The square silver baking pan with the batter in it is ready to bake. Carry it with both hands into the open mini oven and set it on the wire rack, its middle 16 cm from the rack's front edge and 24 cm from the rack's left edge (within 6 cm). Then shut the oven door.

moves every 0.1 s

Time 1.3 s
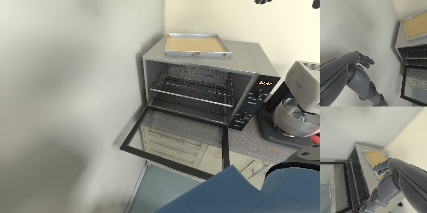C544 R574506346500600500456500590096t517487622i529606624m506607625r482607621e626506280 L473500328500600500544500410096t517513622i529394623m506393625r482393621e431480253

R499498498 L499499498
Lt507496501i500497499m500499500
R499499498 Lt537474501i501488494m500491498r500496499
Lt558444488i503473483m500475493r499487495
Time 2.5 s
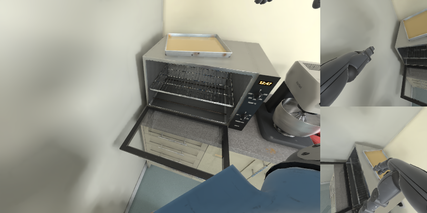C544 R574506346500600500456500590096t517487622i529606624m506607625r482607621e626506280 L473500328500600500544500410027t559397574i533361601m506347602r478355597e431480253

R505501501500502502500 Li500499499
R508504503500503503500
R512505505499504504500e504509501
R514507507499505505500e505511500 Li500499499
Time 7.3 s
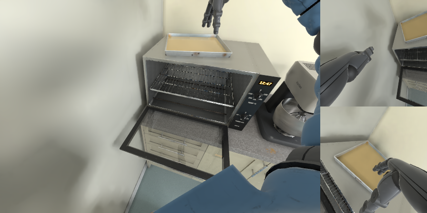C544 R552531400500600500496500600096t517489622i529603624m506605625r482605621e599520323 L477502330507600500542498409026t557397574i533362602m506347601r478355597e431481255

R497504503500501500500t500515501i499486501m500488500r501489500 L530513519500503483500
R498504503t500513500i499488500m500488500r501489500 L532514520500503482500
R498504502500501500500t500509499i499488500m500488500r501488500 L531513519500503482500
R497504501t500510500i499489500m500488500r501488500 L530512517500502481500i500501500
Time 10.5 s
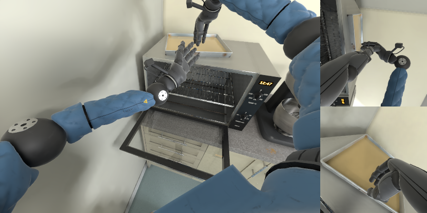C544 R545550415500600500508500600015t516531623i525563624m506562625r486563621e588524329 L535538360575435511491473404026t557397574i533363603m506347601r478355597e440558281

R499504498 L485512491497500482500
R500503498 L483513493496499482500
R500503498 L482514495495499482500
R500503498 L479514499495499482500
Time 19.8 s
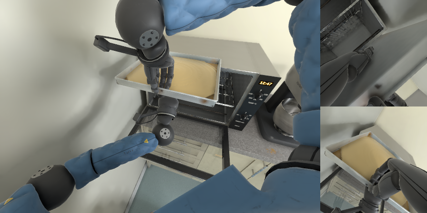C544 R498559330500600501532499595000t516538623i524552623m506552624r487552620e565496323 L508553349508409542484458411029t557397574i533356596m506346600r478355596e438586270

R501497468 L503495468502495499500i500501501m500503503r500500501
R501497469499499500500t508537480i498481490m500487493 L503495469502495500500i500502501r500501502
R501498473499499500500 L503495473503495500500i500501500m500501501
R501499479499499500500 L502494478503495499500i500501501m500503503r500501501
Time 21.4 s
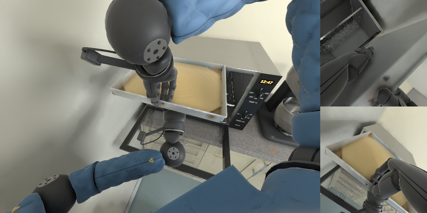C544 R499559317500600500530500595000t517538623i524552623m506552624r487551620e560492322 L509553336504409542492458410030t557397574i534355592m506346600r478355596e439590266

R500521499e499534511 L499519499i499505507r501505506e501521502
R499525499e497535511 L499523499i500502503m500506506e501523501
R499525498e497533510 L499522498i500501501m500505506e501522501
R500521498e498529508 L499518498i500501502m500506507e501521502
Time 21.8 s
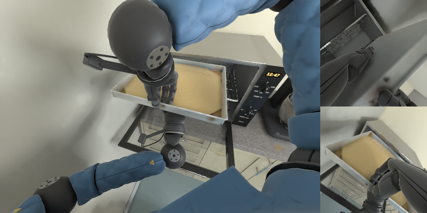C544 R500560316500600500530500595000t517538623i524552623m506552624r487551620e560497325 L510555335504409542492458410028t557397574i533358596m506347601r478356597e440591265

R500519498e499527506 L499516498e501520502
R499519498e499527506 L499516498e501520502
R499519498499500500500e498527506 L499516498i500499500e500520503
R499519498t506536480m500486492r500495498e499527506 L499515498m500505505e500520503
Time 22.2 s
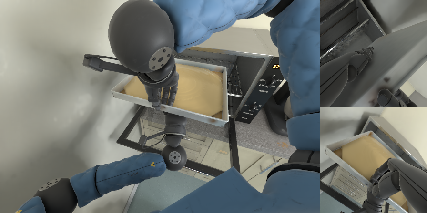C544 R500560315500600500530500595000t517538623i524552623m506551624r487551620e559499326 L510555334504409542492458410028t557397574i533357596m506347602r478356597e440592264

R500519498e499527506 L499515498e500520503
R500518498e498527507 L499515498e501520503
R500517498e498526506 L499514498e501519503
R500517498e498526506 L499514498i500502502e501519504
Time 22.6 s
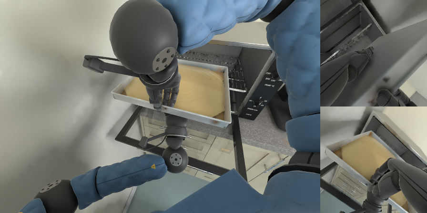C544 R501560313500600500530500596000t517538623i524552623m506551624r487551620e559502327 L511554332504409542492458410028t557397574i533357596m506347601r478356597e441592264

R500515498e498526506 L499512498i500501500e500519505
R500510498e499522505 L500507498i500502501e500515505
R500503498e500514504 Li500500499
L500496497i500500501
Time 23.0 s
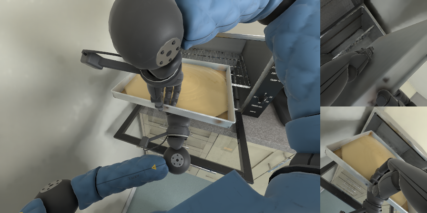C544 R502558312500600500530500595000t517538623i524552623m506551624r487551620e559504327 L512552331504409542492458410028t557397574i533358596m506347601r478356597e441593264

Li500501501
Li500500501r500504503
Li500500499
hold
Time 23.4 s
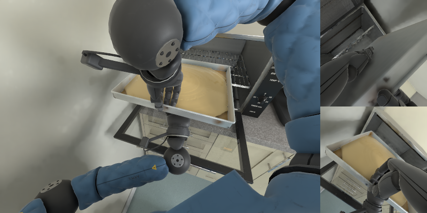C544 R502558312500600500530500595000t517538623i524552623m506551624r487551620e559505328 L512552331504409542492458410028t557397574i533357597m506347601r478356597e441593264

Li500499499m500505506
Li500499499r500502503
hold
R501506502e504501500 L501502502502498499500i500500499
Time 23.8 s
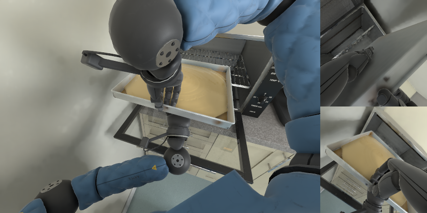C544 R502558312500600500530500595000t517538623i524552623m506551624r487551620e559505328 L512552331504409542492458410029t557397574i533356596m506346601r478355596e441593264

R504513506i499482491r500494497e510499499 L503508507502497498500i500499498m500505506r501504505
R507518512e515500499 L504514513501501497500i500500499
R509520518e518509503 L503516520501507497500i500500499m500505506
R511520524e522518506 L502516526502511498500m500506506
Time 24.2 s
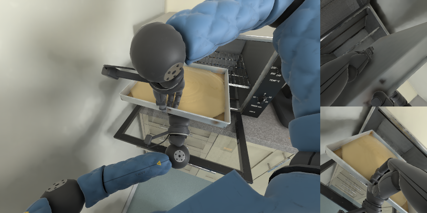C544 R505567319500600500530500596000t517538623i524552623m506551624r487551620e564505328 L514560339503410542486458411028t557397574i533358598m506347602r478355596e444593264

R512519527e525521506 L501516531502513499500m500507507r501505505
R512517527 L500515533502515500500m500507507
R512515526 L498512532502516500500i500498497m500504504e497487510
R510512523 L496509528502517499500i500498496e498488509
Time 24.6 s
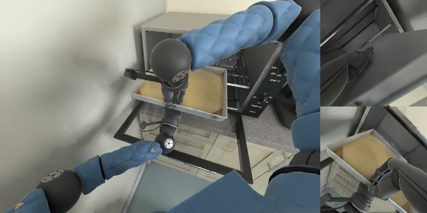C544 R510574331500600499530500595000t517538623i524552623m506551624r487551620e574513329 L514568353512409540466458416027t557397574i533359599m506348602r478356597e442588268

R508510519 L494507525502518499500i500498496e498487509
R508507518 L494504520502517500500i500498496m500504504e499486508
R509505520 L493503516502514501500i500498495r501504505e501488507
R512503526 L495501509502510501500i500497494e502491505
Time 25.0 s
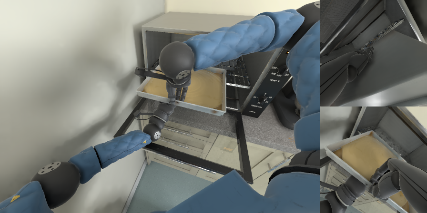C544 R514578341500600499529500596000t517537623i524551623m506551624r487550620e581518329 L513571362522409535448459425029t557397574i533356595m506347601r478356597e442583271

R516502531 L497500502502506501500i500497494e501496503
R518500534 L498499499501503500500i500500499
R519499535 Li500501502e502502499
R519499536 L498498498i500503505
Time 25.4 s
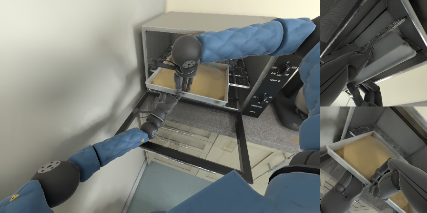C544 R522579356501600499530500595000t517537623i524552623m506551624r487550619e591522327 L513572362525409533446459427029t557397574i534356593m506347602r478357598e442582271

R519499536501500500500 L498500498i500501503
R518498536503499500500 L498501499499501499500i500501502e502502499
R518498535504499499500e510504495 L498502501498501500500r500502502e501502499
R518498534505500498500e507504497 L498503501498501500500r500502502
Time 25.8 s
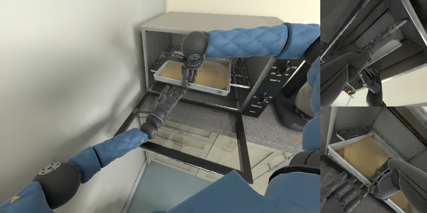C544 R530579372502600504529496596000t517538623i524552624m506550624r487549619e597525324 L513573363525410535445457428027t557397574i533357596m506350605r478359600e442583270

R517497534507500498500e505504498 L499504500498500501500m500501501
R517498533508500498500e503504499 L500503499m500498498r500498497
R517498532508500497500e503503499 L499501499499500500500m500496496r500497496
R516497530507500497500 L499499498r500497496
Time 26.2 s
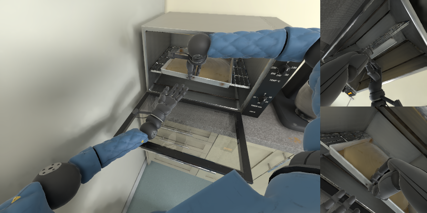C544 R538579388506599515528484595000t517538623i524552624m506550624r487549619e599526323 L513575363526411536446455429028t557397574i533357596m506348603r478357598e442584270

R513497527506500498500 Lr500498498
R510497521505500499500 L499498498
R506498514504499499500t504529486i499484493m500490494r500497499
R503498506t501512496i500494498m500496498r500499500
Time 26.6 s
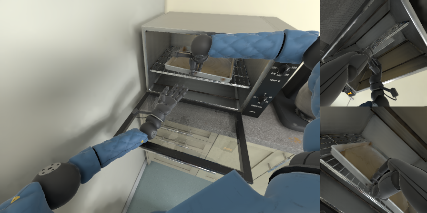C544 R542579397507597521527478594000t517539622i524553624m506551624r487549619e600528323 L512575363526411536446455429028t557397574i533357596m506347602r478356597e442584270

Rt500499500i500500499m500501500r500501500
R499498498t500499500i500501500m500501500r500501500
Rt500498500i500501500m500502500r500502500
Rt500498500i500501500m500502500r500503500
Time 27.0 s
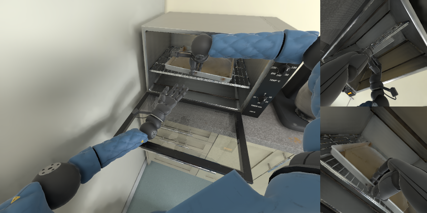C544 R542579397507597521527477594002t517536623i524555625m506553624r487551620e600528323 L512575363526411536446455429028t557397574i533357596m506347602r478356597e442584270

Rt500495500i500504500m500506500r499507500
Rt500494500i501507500m500508500r499509501
Rt500496500m500507500r499508501
Rt500499500i500503500
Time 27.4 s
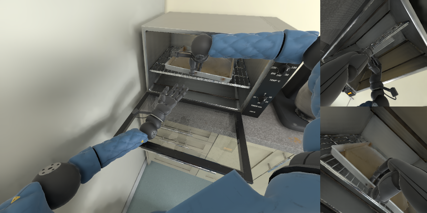C544 R542579397507597521527477594014t517531623i525562624m506561624r486560621e600528323 L513575363526411536446455429028t557397574i533357596m506347602r478356597e442584270

Ri500501500m500502500r500503500
Rt500501501
hold
hold
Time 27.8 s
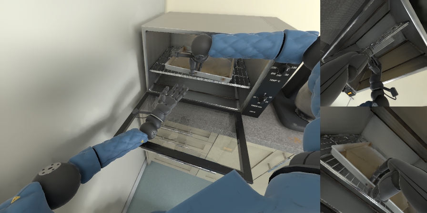C544 R542579397507597521527477594014t517531624i525562624m506562624r486562620e600528323 L513575363526411536446455429028t557397574i533357596m506347602r478356597e442584270

hold
hold
hold
R500498499
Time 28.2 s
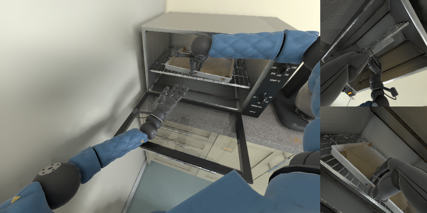C544 R542579397507597521527477594014t517532624i525562624m506562624r486562620e600528323 L513575363526411536446455429028t557397574i533357596m506347602r478356597e442584270

hold
R500499499
hold
hold
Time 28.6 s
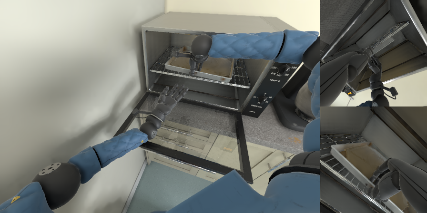C544 R542579397507597521527477594014t517532624i525562624m506562624r486562620e600528323 L513575363526411536446455429028t557397574i533357596m506347602r478356597e442584270

hold
R499491497
R499484495
R497480491
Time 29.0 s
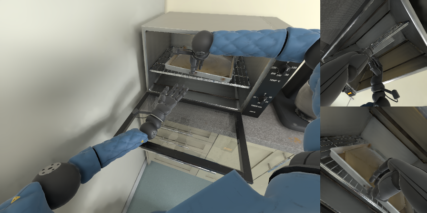C544 R542576396508597521527477594014t517532624i525562624m506562624r486562620e600527323 L513575363526411536446455429028t557397574i533357596m506347602r478356597e442584270

R495481486
R492485477
R491491469e502494497
R500498470498496501500e513500491
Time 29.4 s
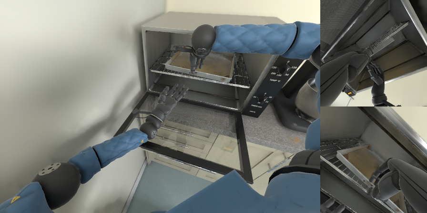C544 R539571386507597521526477594014t517532624i525562624m506562624r486562620e601525322 L513574363526411536445455429028t557397574i533357596m506347602r478356597e442584270

R514506473496492503500e527511482
R526511470497489504500e543522469
R533515464498486505500e549531457
R535516463501485505500
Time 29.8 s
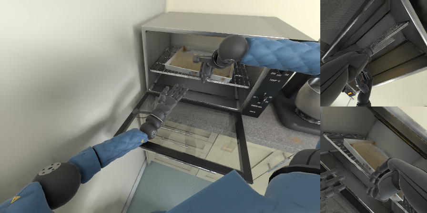C544 R550577373497598518510482598014t517532624i525562624m506562624r486562620e618534308 L513575364526411536446455429028t557397574i533357596m506347602r478356597e442584270

R536517464504485506500
R537521467507486505500
R538523469509487505500e526547418
R537524468509487503500
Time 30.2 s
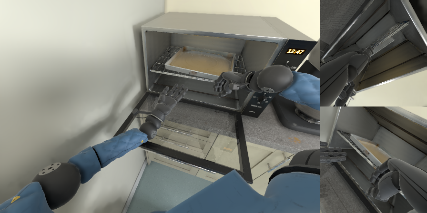C544 R566586360485595528491471595014t517532624i525562624m506562624r486562620e634553277 L512575364526411536446455429028t557397574i533357596m506347602r478356597e441584271

R535524468510486502500
R534524466509486500500
R531523465508486498500 L499498498
R523516471505489498500e498478457 L500495494501500499500
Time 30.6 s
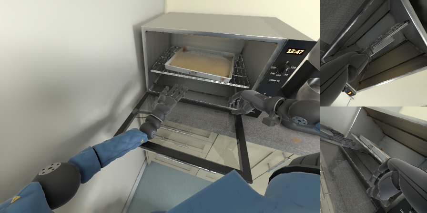C544 R580597346480591536472460587014t517532624i525562624m506562624r486562620e635556244 L512574364526410536445456429028t557397574i533357596m506347602r478356597e441584271

R515510478503492499500e499480476 L500493491502500498500
R510508482502493499500e499476487 L500492490503500498500
R509508482501493498500e502460496 L501491489503500498500
R510507483502494498500e502445509 L501493488503500498500
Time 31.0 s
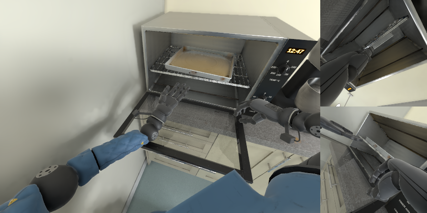C544 R585600338478591536462458582014t517532624i525562624m506562624r486562620e635544235 L513571359523408533444460427028t557397574i533357596m506347602r478356597e440585270

R509505487502496498500e501438522 L500493489503500498500
R505504490500496499500e498442532 L500494490502500498500
R503504490500496500500e496458529 L500494491502500498500
R502503489500496500500e496473519 L500494491502500499500
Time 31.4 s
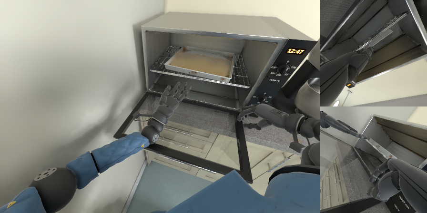C544 R588603334476590536457457580014t517532624i525562624m506562624r486562620e634521245 L513569356521407530443464426028t557397574i533357596m506347602r478356597e439587269

R504503489500497499500e496482513 L501493489503500499500
R504503489500497499500e497488510 L501493489503500498500
R504503489500496500500 L500494491502500498500
R504503489500496500500 L500493491502500498500
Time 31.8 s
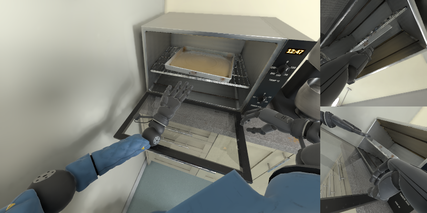C544 R590605330475591535452458577014t517532624i525562624m506562624r486562620e633514250 L513567352519405527442468425028t557397574i533357596m506347602r478356597e438588268

R504504489500496499500 L500494489503500498500
R509508478500493499500 L502489479506501496500
R516514464500488499500 L504483465509501494500
R520517456499484499500 L505480457511500492500
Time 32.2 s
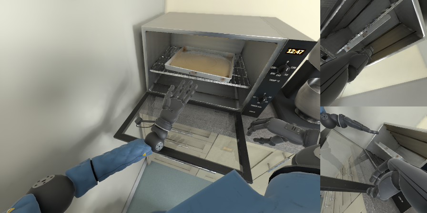C544 R595610319472591531441458570014t517532624i525562624m506562624r486563620e631510254 L515562341512402517440479423028t557397574i533357596m506347602r478356597e437590266

R521518454498483499500 L505479456511500491500
R521522457498483499500 L505480457511501491500
R521526461498483500500 L504480457512501492500
R520532466498484499500 L505480457512500492500
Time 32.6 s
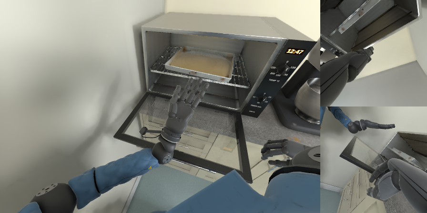C544 R604621301466592521425460553014t517532624i525562624m506562624r486563620e632512263 L516553322500400500438500422028t557397574i533357596m506347602r478356597e438595263

R518538472499485499500 L505479457512500491500
R513543477500487498500 L505480458511501492500
R509545480501488497500e503544532 L505481460511501492500
R504538483501490498500e498539534 L503483465510500493500
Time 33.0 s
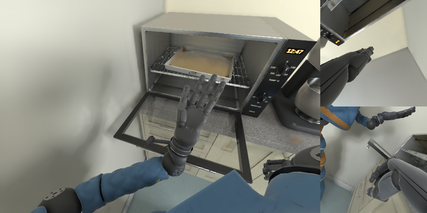C544 R609640291465592515416462538014t517532624i525562624m506562624r486563620e634529275 L518545304487402485439520424028t557397574i533357596m506347602r478356597e442597261

R501529487501493498500e495531530 L502486472508500495500
R500516492e496517517 L501491483504500497500
Re499508505 L500496492
R500499498
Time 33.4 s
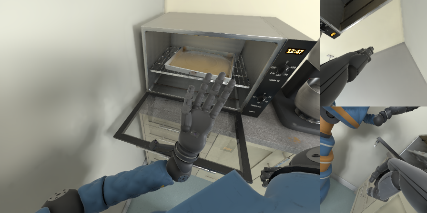C544 R609646288465593514414463534014t517532624i525562624m506562624r486563620e633538283 L519543298483403480440526425028t557397574i533357596m506347602r478356597e443598260

L499499499501500500500
hold
L500499499
hold
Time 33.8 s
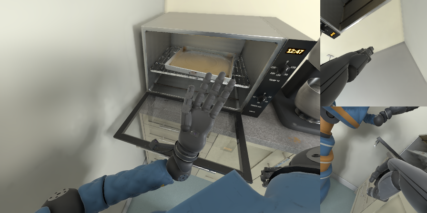C544 R610646288465593514414463534014t517532624i525562624m506562624r486563620e633537283 L519543298483404479440527425028t557397574i533357596m506347602r478356597e444597260

hold
L500499499
hold
L500499499
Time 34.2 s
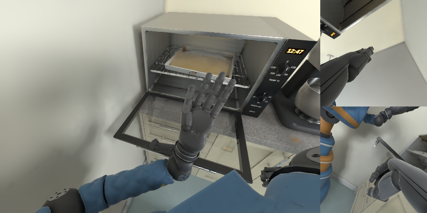C544 R610646288465593514414463534014t517532624i525562624m506562624r486563620e633537283 L519543299483404479440527425028t557397574i533357596m506347602r478356597e444597260

hold
hold
Rt502501500i500503501
Rt522506499i502519502m500510504r500503501
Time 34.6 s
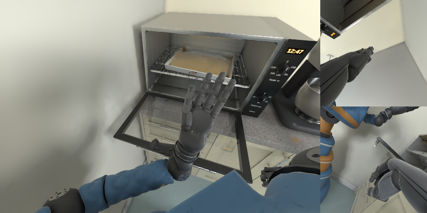C544 R610646288465593514414463534015t519532624i525564625m506562624r486563620e633537283 L519543299483404479440527425028t557397574i533357596m506347602r478356597e444597260

Rt543526488i505547496m500534506r498519504
Rt547544472i507564481m500563496r496547500
Rt527555459i506558473m500571480r493569482
Rt501548461i504533478m500550477r494560473
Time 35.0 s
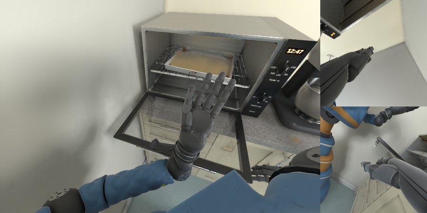C544 R610646288465593514414463534036t572581591i532634606m506633618r481622616e633537283 L519543299483404479440527425028t557397574i533357596m506347602r478356597e444597260

Rt488531476i502514487m500525483r496535476
Ri501506493m500510491r499512488
Rm500507493r500504496
R495499500t497502499m500506494
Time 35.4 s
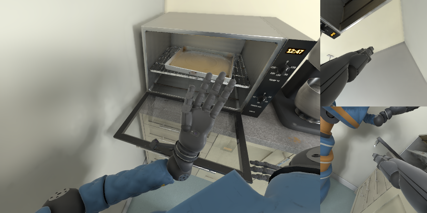C544 R609646288466593514414463534028t560602575i533643597m506650604r478644597e633537283 L519543299483404479440527425028t557397574i533357596m506347602r478356597e444597260

R483499505t498501499e499499503
R470498509e498496505
R462499512e498497505
R458497514e499496502
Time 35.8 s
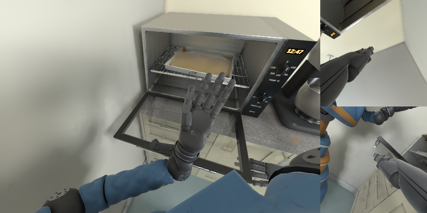C544 R596646293466593514414463534029t558603574i533643596m506653601r478644597e632536284 L519543299483404479440527425028t557397574i533357596m506347602r478356597e444597260

R459493513e500495498
R466485511e501490493
R479471506
R491458504500501501500
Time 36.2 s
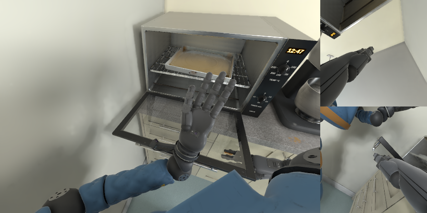C544 R584637297466593514414463534029t558603574i533643596m506653601r478644597e633529281 L519543299483404479440527425028t557397574i533357596m506347602r478356597e444597260

R497451505500504501500
R500449510501506500500
R503451515501508500500
R505453520500510500500
